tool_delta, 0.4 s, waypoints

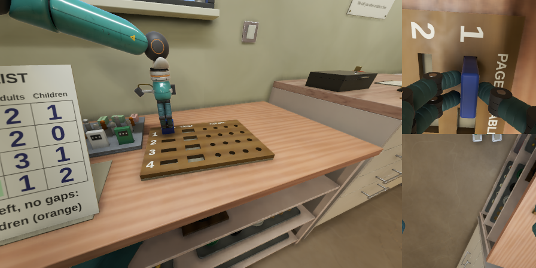R 284 -233 -82, 0 100 0, -70 0 72, 126, tips 0 -75 146, 12 74 147, -12 74 147. L -125 215 449, 1 100 -1, -22 1 98, 14, tips 0 16 145, 12 -15 146, -12 -15 146. Base. Head 46 30. Camera 1060, 0 51 86, 100 0 0

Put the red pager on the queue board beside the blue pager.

R500500500 L500500500500500500507t500504500i500496500m500496500 B500500500
